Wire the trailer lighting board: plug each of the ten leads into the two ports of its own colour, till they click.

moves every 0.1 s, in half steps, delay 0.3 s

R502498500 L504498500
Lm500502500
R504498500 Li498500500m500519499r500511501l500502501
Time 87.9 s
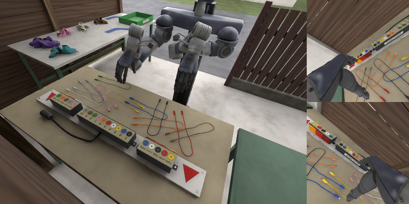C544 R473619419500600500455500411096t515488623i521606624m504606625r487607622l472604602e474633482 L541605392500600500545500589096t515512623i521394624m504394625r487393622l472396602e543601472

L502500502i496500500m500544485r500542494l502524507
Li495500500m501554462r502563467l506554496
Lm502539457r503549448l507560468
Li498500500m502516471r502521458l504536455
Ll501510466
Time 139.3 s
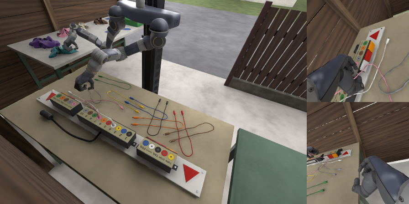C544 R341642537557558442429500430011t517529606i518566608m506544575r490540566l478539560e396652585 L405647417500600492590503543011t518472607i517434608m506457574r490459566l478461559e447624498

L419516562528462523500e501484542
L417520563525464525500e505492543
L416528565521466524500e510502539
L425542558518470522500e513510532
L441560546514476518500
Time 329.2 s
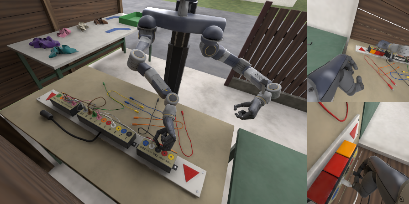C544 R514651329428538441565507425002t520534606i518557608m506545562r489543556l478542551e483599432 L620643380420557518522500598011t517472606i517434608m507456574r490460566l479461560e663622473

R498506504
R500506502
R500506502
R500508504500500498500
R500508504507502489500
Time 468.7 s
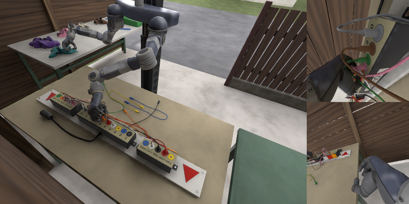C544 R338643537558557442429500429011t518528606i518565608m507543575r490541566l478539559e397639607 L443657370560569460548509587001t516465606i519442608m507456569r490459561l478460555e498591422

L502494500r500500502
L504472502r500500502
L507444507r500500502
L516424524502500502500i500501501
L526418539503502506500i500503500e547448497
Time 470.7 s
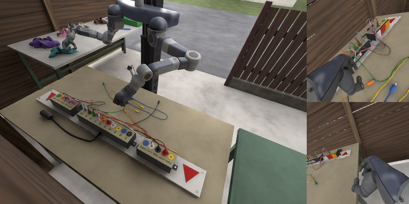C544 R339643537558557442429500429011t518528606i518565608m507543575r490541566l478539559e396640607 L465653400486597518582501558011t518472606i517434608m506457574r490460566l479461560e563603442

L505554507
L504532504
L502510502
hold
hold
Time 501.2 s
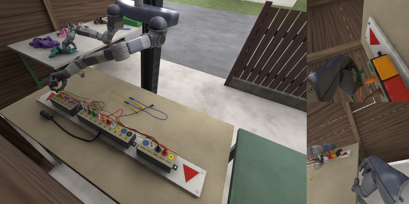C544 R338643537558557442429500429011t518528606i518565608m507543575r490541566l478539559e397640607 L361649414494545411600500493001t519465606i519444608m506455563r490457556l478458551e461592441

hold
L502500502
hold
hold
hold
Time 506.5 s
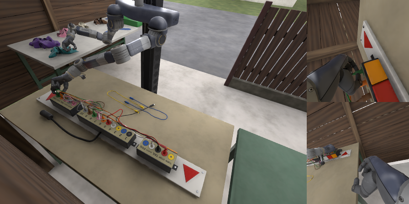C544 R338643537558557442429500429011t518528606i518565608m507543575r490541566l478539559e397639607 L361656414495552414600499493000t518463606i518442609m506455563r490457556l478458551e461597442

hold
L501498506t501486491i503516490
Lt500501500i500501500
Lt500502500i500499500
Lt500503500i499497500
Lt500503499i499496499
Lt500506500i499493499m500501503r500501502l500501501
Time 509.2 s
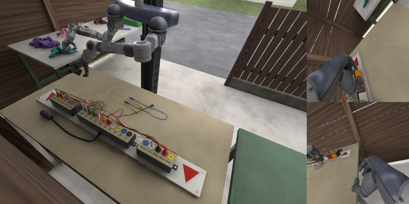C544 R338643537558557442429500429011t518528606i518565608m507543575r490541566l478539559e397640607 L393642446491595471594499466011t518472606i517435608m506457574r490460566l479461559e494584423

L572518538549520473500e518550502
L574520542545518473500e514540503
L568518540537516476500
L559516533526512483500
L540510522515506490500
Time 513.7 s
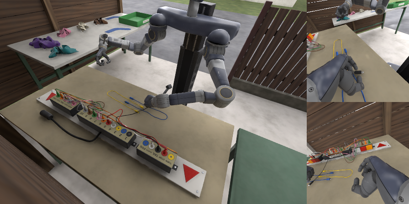C544 R421643488560557444432500427011t518528606i518565608m507543575r490541566l478539559e477639560 L512670417526589537582500442011t518472606i517435608m506457574r490460566l479461559e595616382

hold
hold
L502498500
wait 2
L491510507500498500500
L483524512
L483532512
L487532509500498502500
L495528506e491510505
L502520502
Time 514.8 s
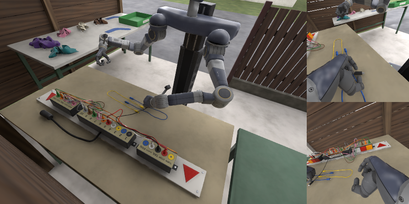C544 R421643488560557444432500427011t518528606i518565608m507543575r490541566l478539559e477639560 L510673418526589537582500443011t518472606i517435608m506457574r490460566l479461559e593618383

L502510500
hold
Lt499500500
hold
Li500499500
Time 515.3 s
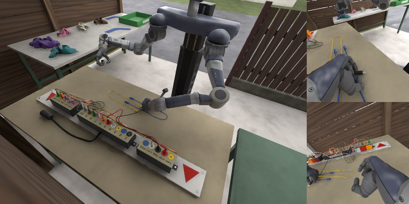C544 R421643488560557444432500427011t518528606i518565608m507543575r490541566l478539559e477639560 L508679420525589538583501444011t518472606i517435608m506457574r490460566l479461559e591621384

Lt499496500i500504500
Lt499495500
Li501505500
Li501505500
Li501505500
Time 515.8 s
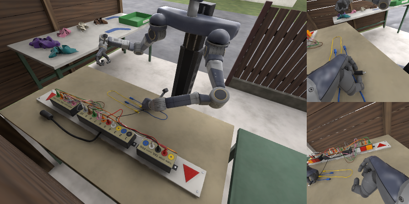C544 R421643488560557444432500427011t518528606i518565608m507543575r490541566l478539559e477639560 L508679420525589538583500444010t518471606i518435608m506457574r490460566l479461559e591621384

Lt500497500i499500500
Lt500497499i500504498r500500499
Lt500492497i501508496m500500497r500500497l500499498
Lt500489494i502512494l501500497
Lm500500497r500500497l501499497
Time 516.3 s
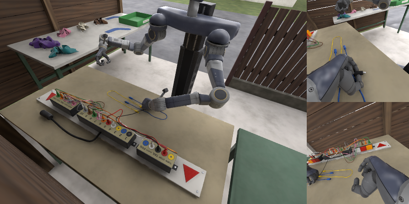C544 R421643488560557444432500427011t518528606i518565608m507543575r490541566l478539559e477639560 L508679420525589537583500444004t518468606i518441608m506457574r490460566l479461559e591621384

Lt501489495i502510495m500500497r500500497l501499497
Lm500500497r500500497
Li502510495m500500497r500500497l500500498
Lt500488494m500500497r500500497l500500498
hold
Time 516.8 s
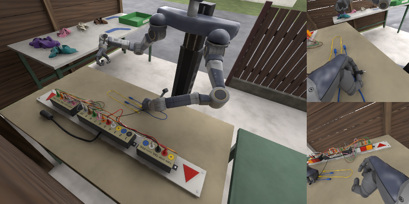C544 R421643488560557444432500427011t518528606i518565608m507543575r490541566l478539559e477639560 L508679419525589537583500444001t518466606i519444606m507457570r490460562l479460555e591621384

Li502511495m500500497r500499498l500499498
hold
hold
Lm500499499r499499499l500499499
hold
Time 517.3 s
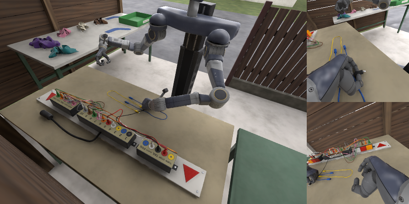C544 R421643488560557444432500427011t518528606i518565608m507543575r490541566l478539559e477639560 L508679419525589537583500444001t519466606i519444607m507457565r490459558l479460552e591621384

L504494500
L504468500m500499499r500499499
L502438500498500502500t500490495i500509496
L502416498489496507500t500494497i500506498r500499499e518450480
L501406490478494516500i501505498e529436477
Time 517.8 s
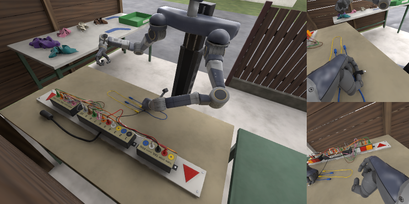C544 R421643488560557444432500427011t518528606i518565608m507543575r490541566l478539559e477639560 L508679419525589537583500444001t518466606i520444607m507456563r490458557l478458551e591620384

L495406475465492522500
L486414458457488526500t500494497i501506497
L480434445455488527500
L477456435453488527500e519442494
L475474431449488527500
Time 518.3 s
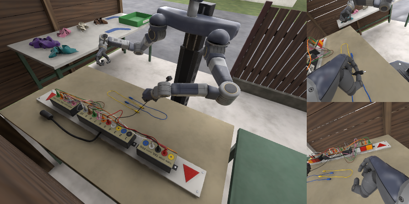C544 R421643488560557444432500427011t518528606i518565608m507543575r490541566l478539559e477639560 L507657416514596523585500447002t518466607i519444608m507455562r490457556l478458551e597607379

L474486429449488527500
L473490431449488525500t500493496i501507496
L474492429447486522500t500492496i501508496
L472492429445486522500t501491495i502509495
L468492426445488522500t501489494i502510494
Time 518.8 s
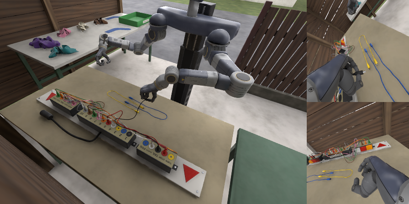C544 R421643488560557444432500427011t518528606i518565608m507543575r490541566l478539559e477639560 L499646397489597478591500458002t518466607i519444608m507455562r490457556l478458551e602593377

L466492422445488520500t501488494i502511494
L465494416448488516500
L465496412452488515500e475548505
L465500412460490512500t500487493
L465510412475494507500
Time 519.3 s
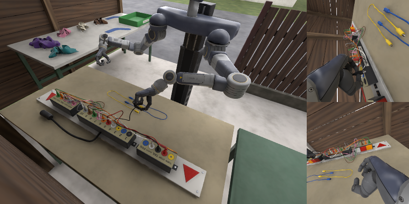C544 R421643488560557444432500427011t518528606i518565608m507543575r490541566l478539559e477639560 L490643375478571433595500469002t518466607i519444607m507455562r490457556l478458551e600596377

L470524422488498503500
L483538450494500501500
L496542477
L501524494t501488494
L502506498t501492496i502508496
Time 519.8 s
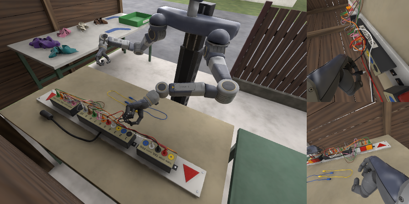C544 R421643488560557444432500427011t518528606i518565608m507543575r490541566l478539559e477639560 L480644351478546414597500475002t517466607i519444608m507455562r490457556l478458551e593606379

Lt501494497i501505497
hold
Lt500494497
hold
hold
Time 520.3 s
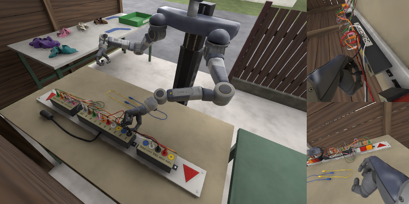C544 R421643488560557444432500427011t518528606i518565608m507543575r490541566l478539559e477639560 L479650348478545414597500475002t517466607i520444608m507455562r490457556l478458551e592611380

L502502502501500508500
L502506502502500516500
L502508502504500523500
L502508500503500525500
L502506500502500516500e512546521
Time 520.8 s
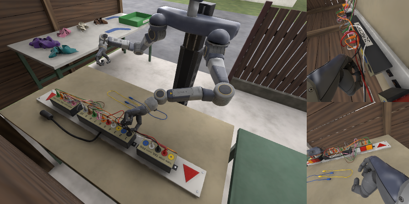C544 R421643488560557444432500427011t518528606i518565608m507543575r490541566l478539559e477639560 L479650348477545414597503475002t517466607i519444607m507455562r490457556l478458551e592612381

hold
L502500500500500502500
hold
hold
L504498500500500496500
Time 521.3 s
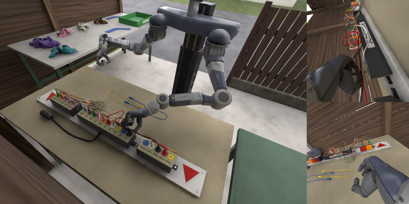C544 R421643488560557444432500427011t518528606i518565608m507543575r490541566l478539559e477639560 L478652348470543415595518475002t517466607i519444607m507455562r490457556l478458551e596625386

L504500500503500494500
L502502502502500496500
L502506500
L502506500
L502506500
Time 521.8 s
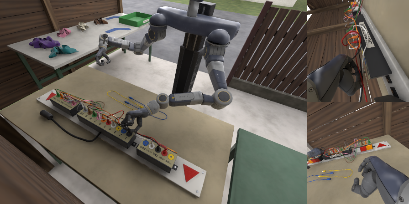C544 R421643488560557444432500427011t518528606i518565608m507543575r490541566l478539559e477639560 L478652348471544415596516476002t517466607i519444607m507455562r490457556l478458551e596623385

L502506500
L502508500502500500500
L504508502510502497500
L504508502517502496500t501493496i501507497
L504506500512502497500t502491496i501508497
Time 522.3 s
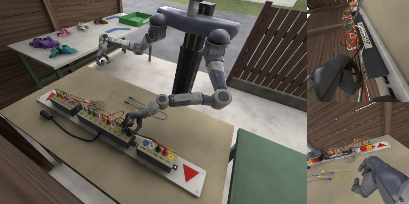C544 R421643488560557444432500427011t518528606i518565608m507543575r490541566l478539559e477639560 L478654348471545415596516476002t517466607i519444607m507455562r490457556l478458551e596624385

Lt502490495i502509496
Lt503489495i502510495
L502504500t503488494i502511494
Lt503487493i502512493
hold
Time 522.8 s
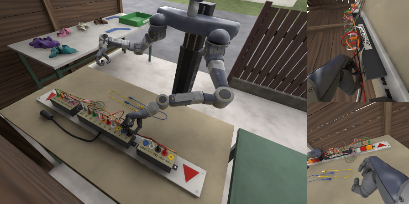C544 R421643488560557444432500427011t518528606i518565608m507543575r490541566l478539559e477639560 L478655349471552420596516476002t516466607i519444608m507455562r490457556l478458551e595619383

Lt503484491i503514491m500500501
L502506502t505476484i505521484r500500501l500500501
L504508502t505472480i506525480
L504512502
L502514502t505472479i506526479r500500499
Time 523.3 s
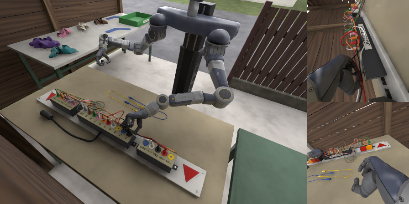C544 R421643488560557444432500427011t518528606i518565608m507543575r490541566l478539559e477639560 L478655349471553420596516476001t516466606i519444608m507455563r490457556l478458551e595619383

L502516502l501500499
L504518502
L504518502
L504520502
L504520500
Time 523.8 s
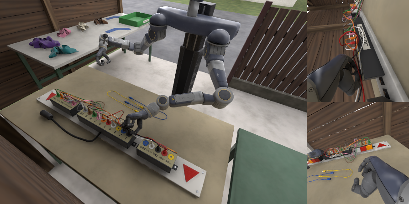C544 R421643488560557444432500427011t518528606i518565608m507543575r490541566l478539559e477639560 L479657349471552420596516476000t515464606i519443608m507455563r490457556l478458551e596620384

hold
Lt508473480i507528478m500500499r500499500
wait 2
L502510500
L500504500
L500500500e496492496
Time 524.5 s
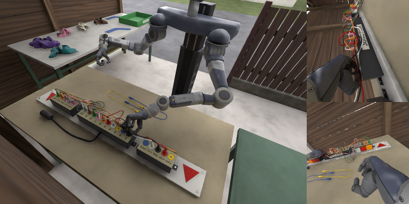C544 R421643488560557444432500427011t518528606i518565608m507543575r490541566l478539559e476639559 L479657349471552420596516475000t514463606i518442608m507455562r490457556l478458551e596622384

L500496500
hold
hold
L500498502l499500500
Lt505481494i503520493m500501503r500501502l500501501
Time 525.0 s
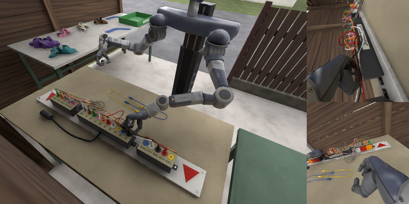C544 R421643488560557444432500427011t518528606i518565608m507543575r490541566l478539559e476640560 L479657349471553420596515476000t515464606i518443608m507455562r490457556l478458551e595619383

Lt502505513i498494513m500502507r500501503l501501503
Lt501526517i497472516m500500508r500502508l501502507
Lt500531513i496463511m500499507r500502507l500501505
Lt499532505m500500506
L506500501t502527500i500490500r500500502l500500502
